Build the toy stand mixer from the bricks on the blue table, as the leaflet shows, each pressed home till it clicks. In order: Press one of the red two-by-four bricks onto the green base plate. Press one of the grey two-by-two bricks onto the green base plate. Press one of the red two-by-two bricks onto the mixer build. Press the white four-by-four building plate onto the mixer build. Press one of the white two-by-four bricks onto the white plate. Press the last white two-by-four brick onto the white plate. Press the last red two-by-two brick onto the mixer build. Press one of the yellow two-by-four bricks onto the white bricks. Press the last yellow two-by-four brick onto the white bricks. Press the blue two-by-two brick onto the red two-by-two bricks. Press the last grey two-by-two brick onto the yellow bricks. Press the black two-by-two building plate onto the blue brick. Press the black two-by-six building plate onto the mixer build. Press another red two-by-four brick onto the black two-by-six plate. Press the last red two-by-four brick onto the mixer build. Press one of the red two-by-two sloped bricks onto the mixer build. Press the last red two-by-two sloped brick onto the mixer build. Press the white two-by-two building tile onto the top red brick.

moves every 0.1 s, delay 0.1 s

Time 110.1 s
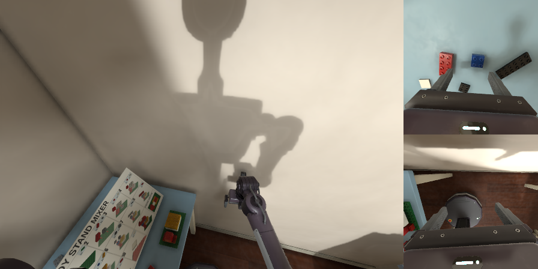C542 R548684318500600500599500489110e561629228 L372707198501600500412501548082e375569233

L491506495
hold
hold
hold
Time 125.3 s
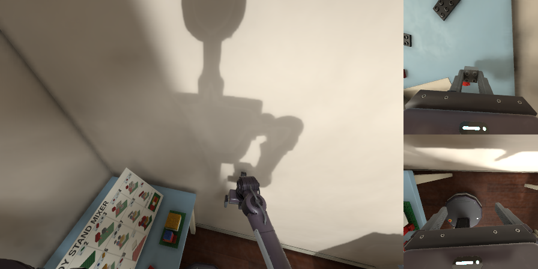C543 R548684317500600500599500489110e561629227 L357701248500600500415500553031e374557249

L552487459500494500500
L557486466500494500500
L561486475500494500500
L563487485500493499500
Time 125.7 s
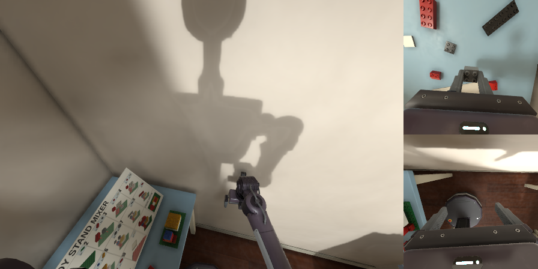C543 R548683317500600500599500489110e561629228 L379695230499600500411499546031e374554252

L565487496500493499500
L565488508500494500500
L562491521500494500500
L558493532500495500500
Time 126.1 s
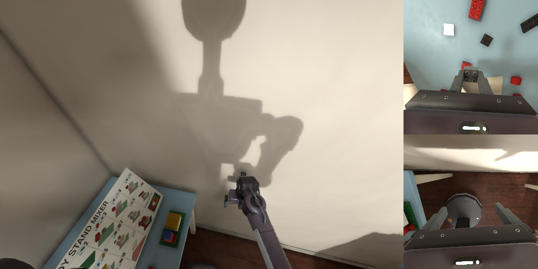C543 R548684317500600500599500489110e560629228 L407690228500600500407500536031e374555250

L551495541500496500500
L546497547500496499500
L542498552500496499500
L539499554500497500500
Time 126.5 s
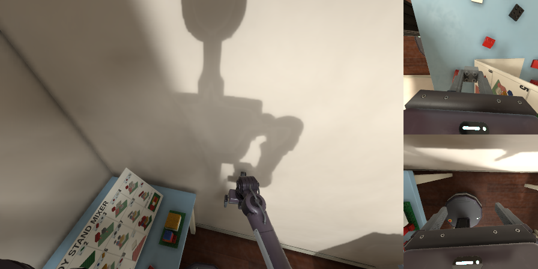C543 R548684317500600500599500489110e560629228 L430688245500600500404500529031e373562246

L535500555500497501500
L533501556
L533501557499498500500e535568511
L533501557499497500500e542561524
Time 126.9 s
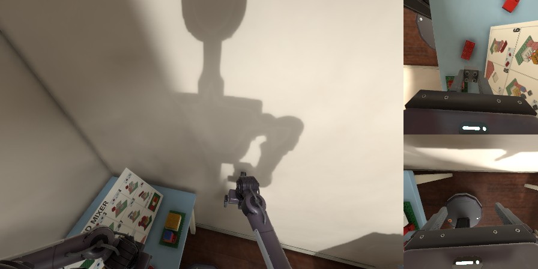C543 R548683317500600500599500489110e560629228 L446688270500600501403500525031e381587241

L533501556499497501500e545550534
L532501553500498501500e540531546
L528502545500499501500e528512551
L521504536500499500500e519501543
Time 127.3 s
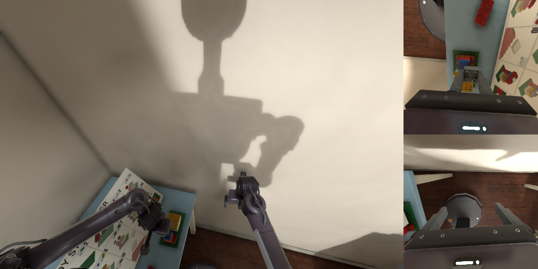C543 R548684317500600500599500489110e560629227 L460689295500600500402500521031e398608255

L512505522e512500524
L505505509e507501509
L502504502
L501502500501499500500
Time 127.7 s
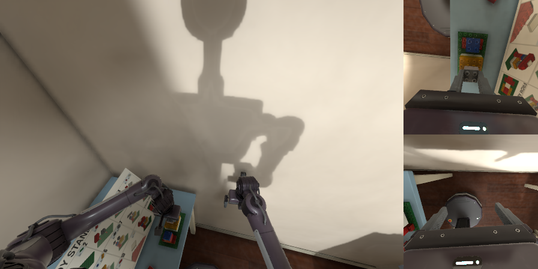C543 R547683317500600500599500489110e560629226 L466691306500600499402500520031e404608267

hold
hold
hold
L500500499
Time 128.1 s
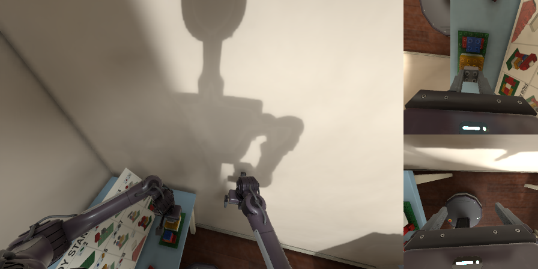C543 R548683317500600500599500489110e560629227 L466692307500600500402500519031e405609267

hold
L500501499
L500503499
L501506499
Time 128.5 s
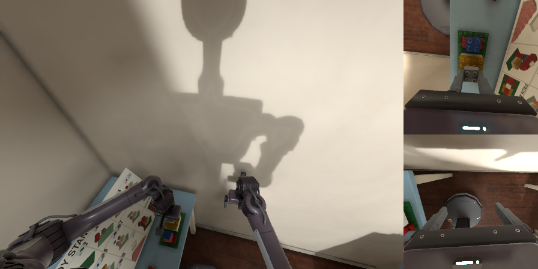C543 R548683317500600500599500489110e560629227 L466692307500600500402500519031e404609267

L501508500
L500507500
L500504499
L501502498
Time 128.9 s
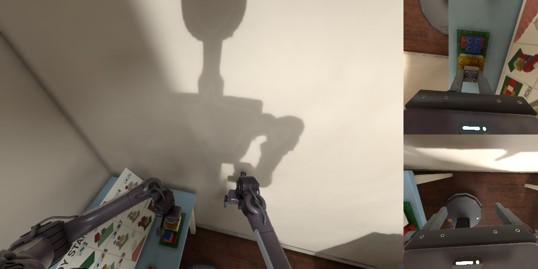C543 R548683317500600500599500489110e560629227 L466696307500600500402500519031e405609266

L501503498
L501505499
L500507499
L500508499
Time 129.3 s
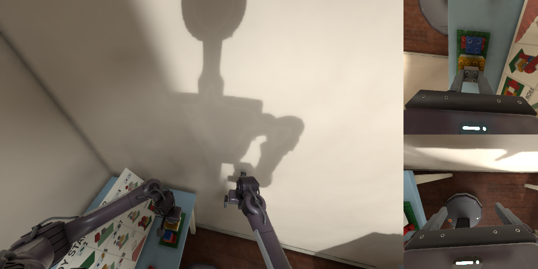C543 R548683317500600500599500489110e560629227 L466697307500600500402500519031e405610266

hold
hold
L500506499
L500504499
